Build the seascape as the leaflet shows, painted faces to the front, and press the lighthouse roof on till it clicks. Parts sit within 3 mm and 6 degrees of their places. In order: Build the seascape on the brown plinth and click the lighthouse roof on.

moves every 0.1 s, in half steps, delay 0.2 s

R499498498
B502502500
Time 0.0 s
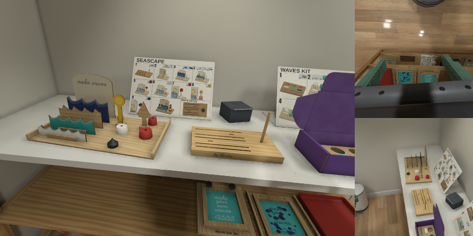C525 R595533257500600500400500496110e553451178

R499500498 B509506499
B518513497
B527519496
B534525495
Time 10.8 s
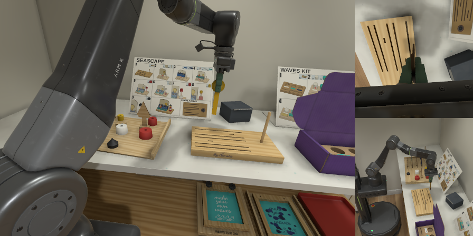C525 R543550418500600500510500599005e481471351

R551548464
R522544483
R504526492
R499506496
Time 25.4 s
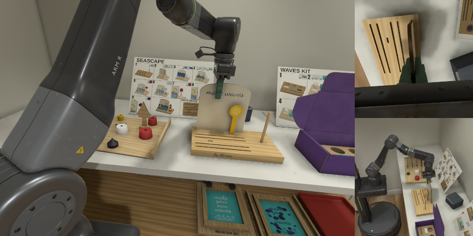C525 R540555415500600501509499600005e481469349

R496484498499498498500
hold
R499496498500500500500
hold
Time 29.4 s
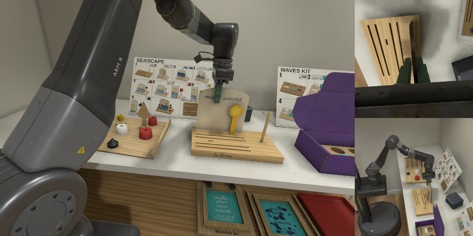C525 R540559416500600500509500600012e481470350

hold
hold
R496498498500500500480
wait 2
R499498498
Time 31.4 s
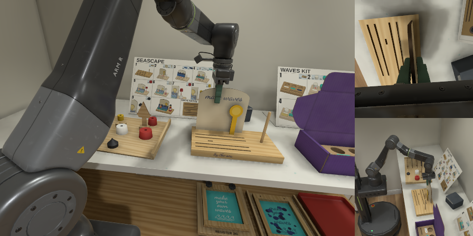C525 R540560416500600500509500600011e481470350

hold
R499498498
hold
hold
hold
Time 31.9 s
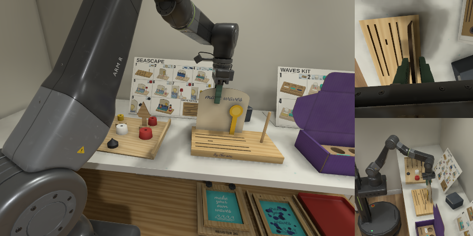C525 R540560416500600500509500600020e481470350

hold
R497468499
R497436499
R496404498
R493392497
R470404498
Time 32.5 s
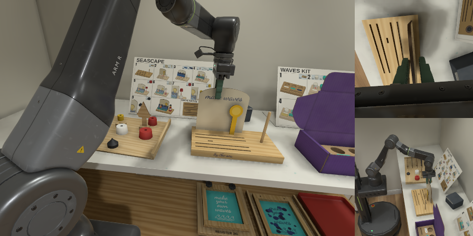C525 R540550416500600500509500600020e480468348

R441434498498500501506
R407470501500502500500
R381500502500502500500
R371516501500502500500
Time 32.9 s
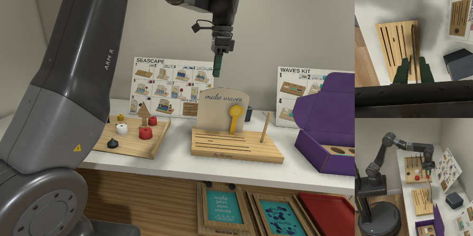C525 R531533416500600500509500600020e472463342

R371524501
R371526501500502500500
R371526501500504500500
R373526500
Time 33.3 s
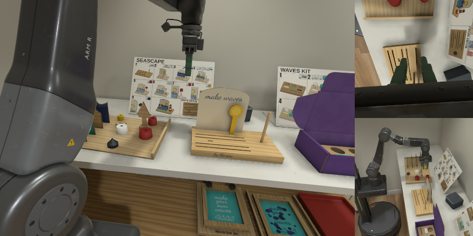C525 R503537417501600500510500599026e460457336

R373526500499502503500
R371526501499502503500
R372528503501504502500
R374526502
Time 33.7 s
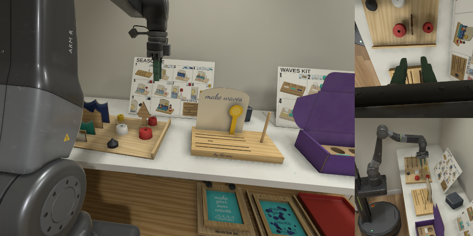C525 R479542418501600500512500599026e453456334

R374526502501502502500
R373526500
R372528503501502502500
R374530502501504502500
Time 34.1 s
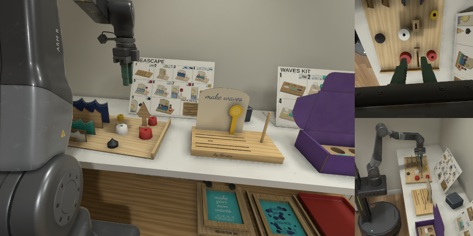C525 R451548419501600500515500599026e444456333

R377532502
R387544503
R401558503499502503500
R436562501
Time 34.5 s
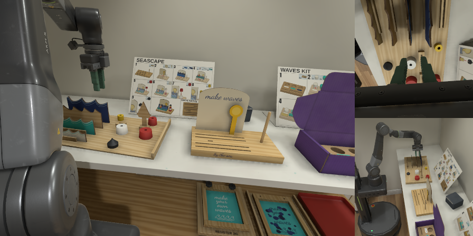C525 R423555420501600500516500599026e434458337

R471554500
R493532500
hold
hold
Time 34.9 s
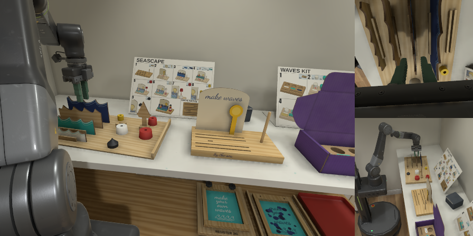C525 R408568421500600500517500598026e426463343

hold
hold
R502498496
R505498497
hold
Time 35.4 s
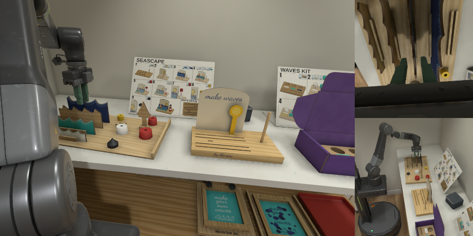C525 R408569421500600500517500598026e426463344

hold
hold
R501516497
R501536497
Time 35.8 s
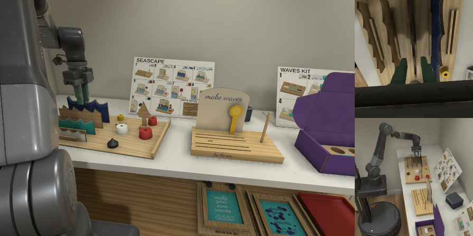C525 R408569421500600500517500598026e426463344

R501552497
R502556499
R502548499
R502534496
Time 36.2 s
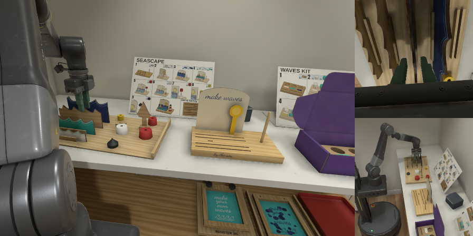C525 R408578421500600500517500598026e425465347

R502516496
hold
R502500499
R502498499500500500474
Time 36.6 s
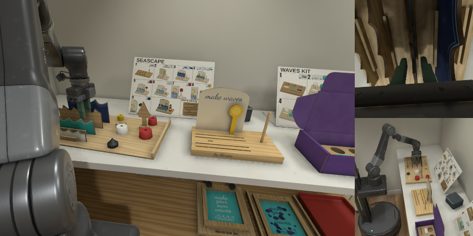C525 R408585421500600500517500598026e423468351

hold
hold
hold
hold
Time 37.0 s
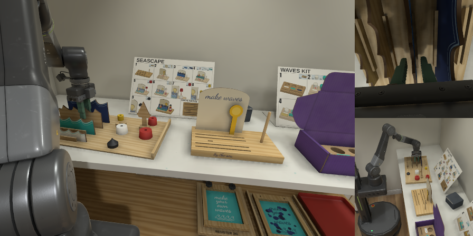C525 R408585421500600500517500598025e423468351

hold
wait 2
R501470497
R502436496502498499500
R511406488502494499500
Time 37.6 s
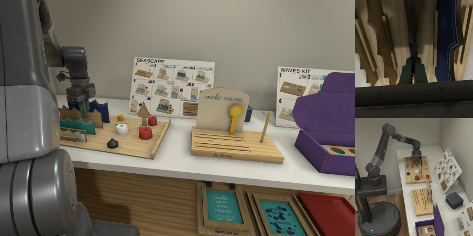C525 R408585421500600500517500598005e423468351

R523392477500486500500
R546400457498474501500
R569424438498460501500
R585454425499446498500
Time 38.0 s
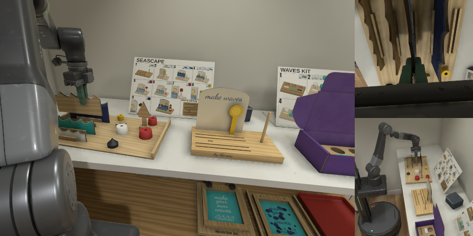C525 R410566419500600501512499599005e428461340

R588476420499438498500
R589490424499434498500
R587496433500432500500
R584498442499432498500
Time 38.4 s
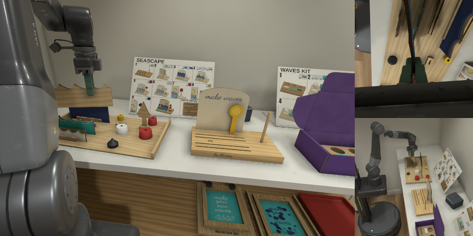C525 R427555404500600500474500597005e438453323

R584498449499432498500
R585498458499432498500
R584498464499430498500
R584498471499430498500
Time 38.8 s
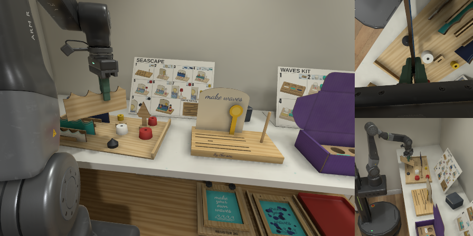C525 R445554391500600501430499571005e445450310

R586500474499432498500
R587498479499432498500
R585498484499432498500
R586498489499432498500
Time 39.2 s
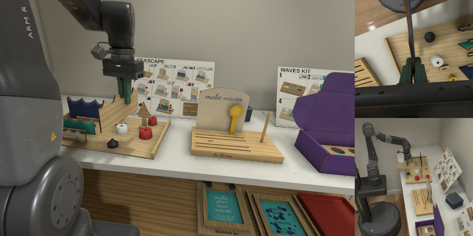C525 R465554383500600500402499520005e449449304

R588498492500430500500
R592498497502430499500
R592498501501432497500
R595498509499432498500
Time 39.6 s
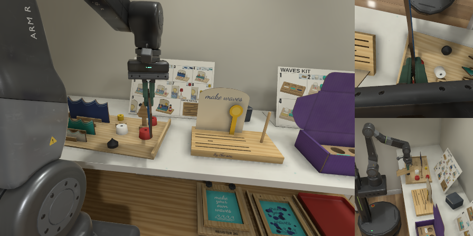C525 R484553380499600500405499468005e451449307

R598498517499432498500
R600498527501432497500
R603498535501432497500
R606502545499432498500
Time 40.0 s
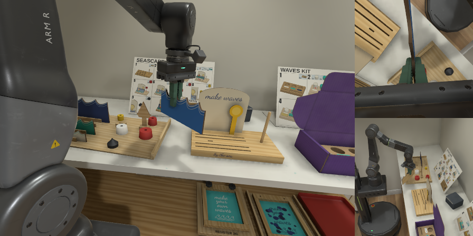C525 R502552382499600500428499430005e456451314

R608508551499436498500
R601526551502448499500
R586548544502462499500
R554574527502476499500
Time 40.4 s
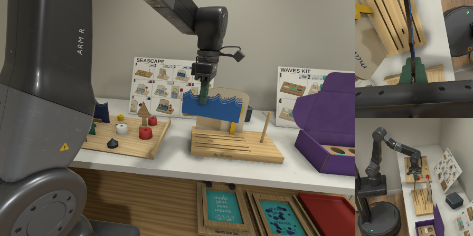C525 R525553391500600499472499404005e469456329

R521590510
R503582501501498497500
R499562498
R497534499
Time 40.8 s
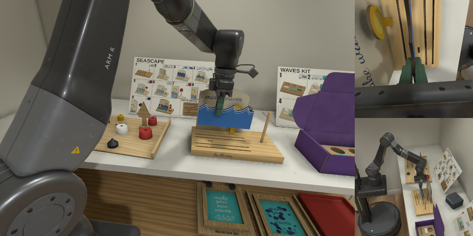C525 R538568397499600500491500400005e480464341

R496510498500500500500
hold
hold
hold
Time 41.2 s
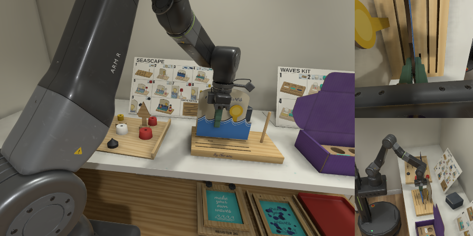C525 R538576397500600500491500400005e482466344

hold
R497498499
R496498498
R496498498
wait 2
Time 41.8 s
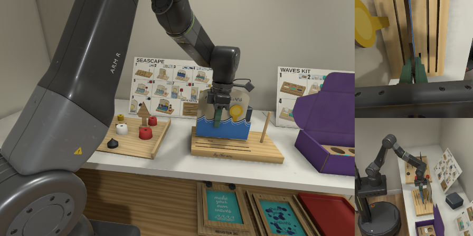C525 R538576397500600500491500400005e482466344

R499502506
R498504511
R498506508
R498506501
R499506498
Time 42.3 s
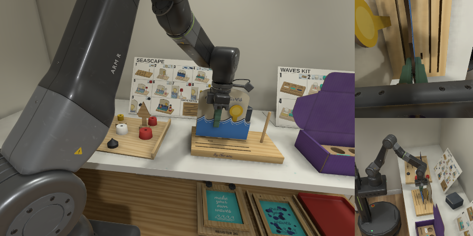C525 R538577399500600500491500400005e482467346

R498506497
R498508497
R498506497
R499502498
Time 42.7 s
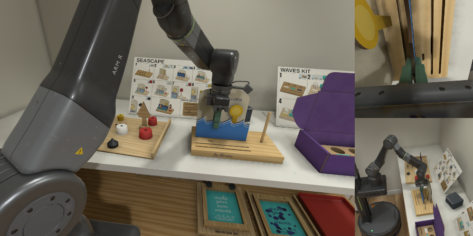C525 R538579399500600500491500400005e483468346

hold
hold
R497504499
R496512498
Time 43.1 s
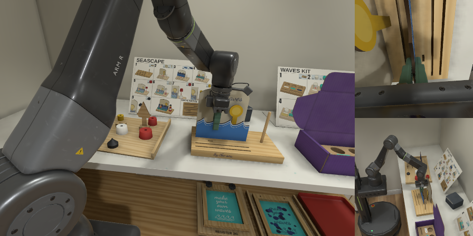C525 R538580399500600500491500400005e483468347

R499514498
R499510498
R499506498
R496504498500500500510
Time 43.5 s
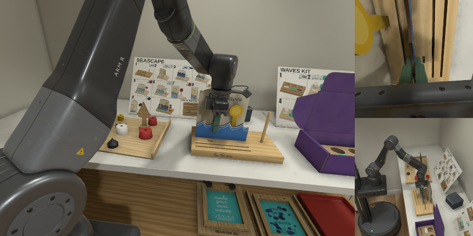C525 R538583399500600500491500400005e484469348

R499502498500500500508
hold
R499498498
hold
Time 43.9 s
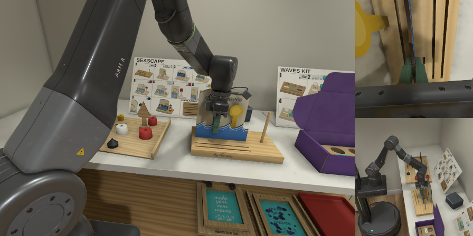C525 R538584399500600500491500400014e484470348

hold
hold
hold
hold
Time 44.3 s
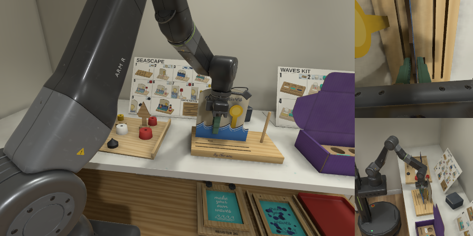C525 R538584399500600500491500400013e484470348

R496468498
R496436498
R498404497
R496388498
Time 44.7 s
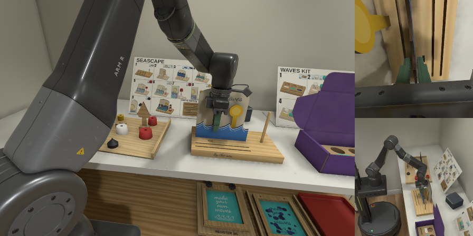C525 R538577399500600500491500400013e482467345

R479392504
R456412510501500497500
R421440519499500496500
R391464524500502493513
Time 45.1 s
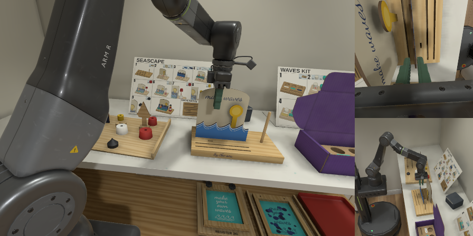C525 R535557400501600500491500400013e477462339

R376484527499502491500
R373496529499502491500
R376500530499502491500
R376500530499502488500
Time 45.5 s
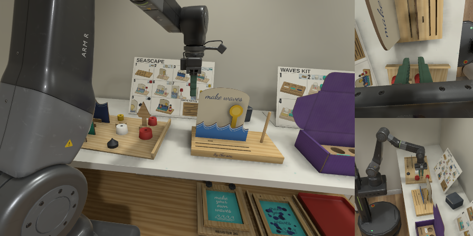C525 R508551407508600499490500401026e461456333

R375502528499502488500
R375502528499502488500
R377500528499502488500
R377500528499502488500
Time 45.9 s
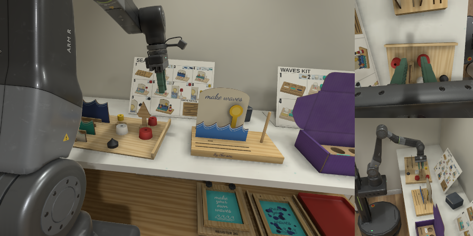C525 R485551413516599498488500401026e453456333

R377502528499502488500
R377502528498502487500
R379500527498502487500
R377500528499502488500
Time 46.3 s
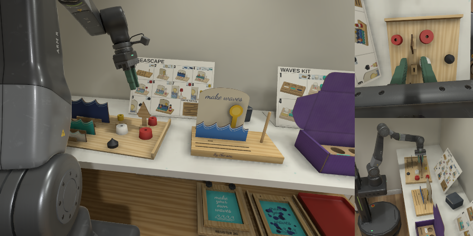C525 R458551420526597497487500401026e442457337

R377502528498502489500
R379502527497502488500
R379500527499502488500
R377500528501502490500
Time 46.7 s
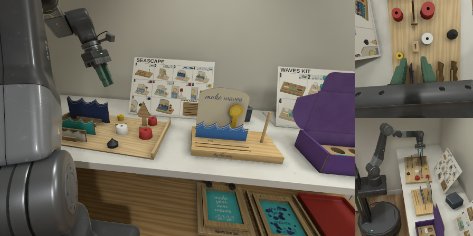C525 R430551427535593495485500401026e429463345

R379502527499502491500
R380508529497502492500
R386522527498502494500
R399538521499502496500
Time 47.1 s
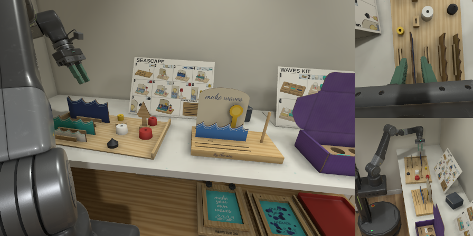C525 R403552434543590493484500401026e413474354

R434548513501500497500
R468548507
R491528501500500500500
hold
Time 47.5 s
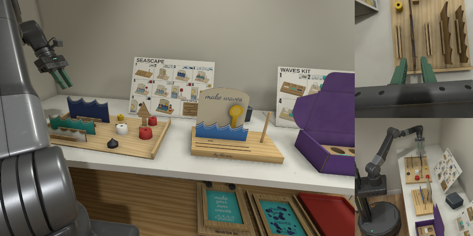C525 R384561439546588492483500401026e399489363

hold
hold
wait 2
R506498498
hold
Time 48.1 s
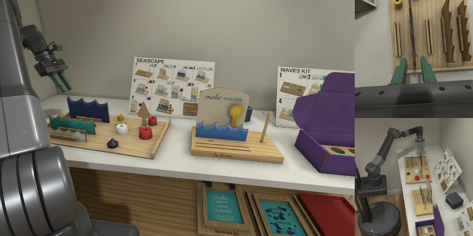C525 R384563439546588492483500401026e397491364

hold
hold
R503528498
R505556497
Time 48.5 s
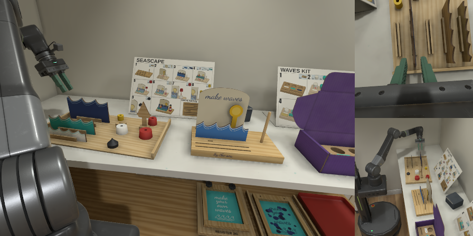C525 R384563439546588492483500401026e397491364

R503566498
R502554499
R502532499
hold
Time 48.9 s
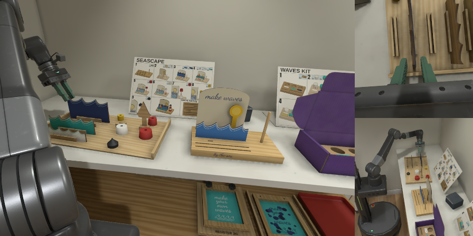C525 R384576439547588492483500401026e396494366

R502498496
R502498496500500500474
hold
hold
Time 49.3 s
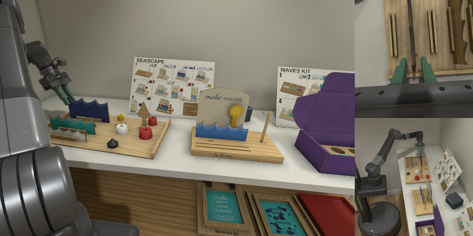C525 R385578439547588492483500401026e396495366

hold
hold
hold
hold
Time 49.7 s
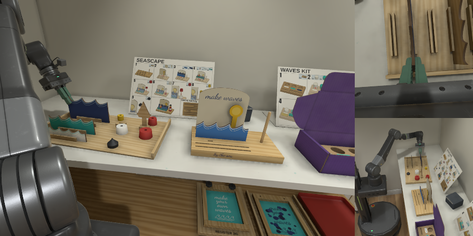C525 R385578439547588492483500401005e396495366

hold
R502466499
R504434495
R519416482
R537414466
R562424442
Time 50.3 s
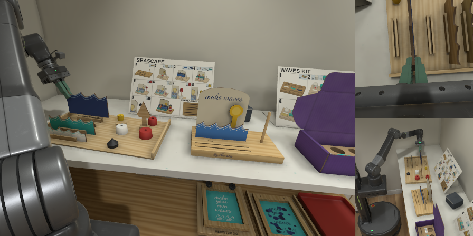C525 R386566438546588492483500401005e398489363

R583442423500498500500
R595458415
R598468413
R602474415499498498500
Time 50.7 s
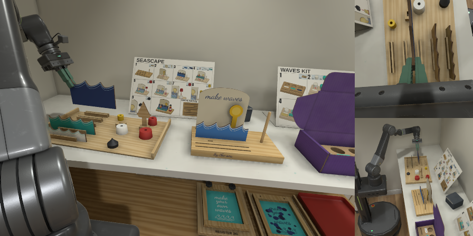C525 R402553423546589493484500401005e411470348

R607474422
R612474430500498500500
R618474439500498500500
R622472445499498498500
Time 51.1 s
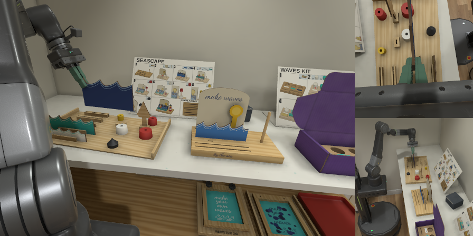C525 R422548408546588493485500401005e423460336

R623470454499498498500
R625470465
R627472471499498498500
R631472480501496497500
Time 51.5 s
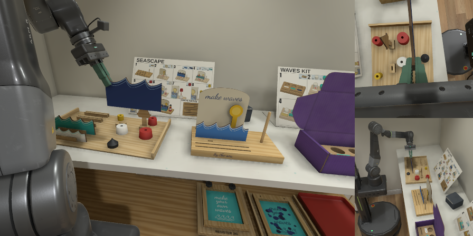C525 R448543396546589494487500401005e437452320

R632470489
R631470499501498497500
R630470512
R629470525499498498500
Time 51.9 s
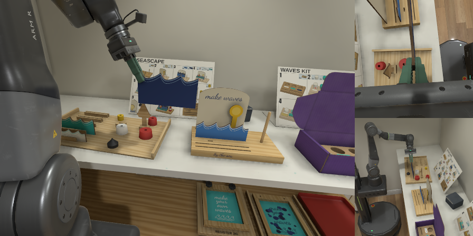C525 R476537392546589495489500401005e446450311

R627472536499496498500
R625480544
R623490548501498497500
R605514543
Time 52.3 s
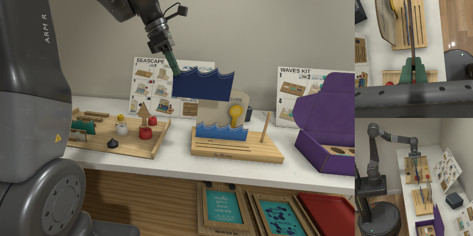C525 R508530398546589495491500400005e452451318

R580542534
R545578521
R517606508
R501622502
